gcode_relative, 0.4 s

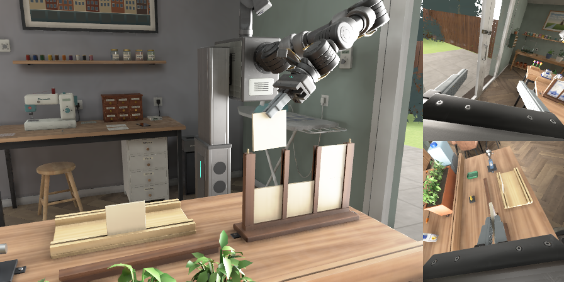R -210 -717 338, -74 -2 -68, -3 100 0, 7. L 443 16 439, 44 -89 -12, -90 -44 -4, 110. Base. Camera -648 -1507 461, 32 92 -22, 94 -33 0

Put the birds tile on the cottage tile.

T1 G91 G1 X-1.2 Y-0.3 Z-25.6 A-0.1 B1.0 C-0.5 S0.0
